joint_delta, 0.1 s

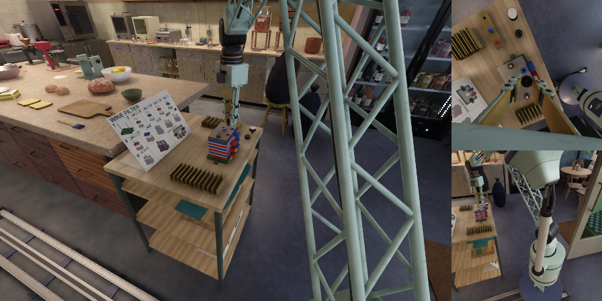R joints 5 31 89 0 61 -112, 824 -61 1052, -2 1 -100, -96 -29 2, 30. Torso joints 21. Base. Head -16 37. Camera 64 185 1465, 77 -23 -60, -28 -96 0

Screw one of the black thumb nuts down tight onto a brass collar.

R501521458496512406494 E501500
